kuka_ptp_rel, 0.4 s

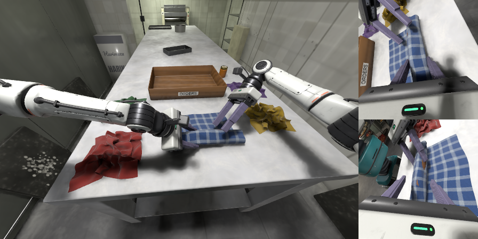R joints 79 34 -74 55 125 -107 -54, 479 -167 72, -48 58 -65, 83 6 -56, 86. L joints 98 30 -110 118 61 -37 9, 442 -61 36, 31 -59 -74, -93 -4 -36, 58. Torso joints 399. Base. Head 0 45. Camera 152 0 431, 71 0 -71, 0 -100 0

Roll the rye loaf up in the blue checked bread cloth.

R: PTP_REL {A1 0.19, A2 10.80, A3 0.68, A4 19.69, A5 -2.39, A6 12.75, A7 -0.96}
L: PTP_REL {A1 0.14, A2 -0.89, A3 2.21, A4 -10.85, A5 34.01, A6 -0.60, A7 -23.39}
L: GRIP(51.2)
SET_torso({t1 -1.6})
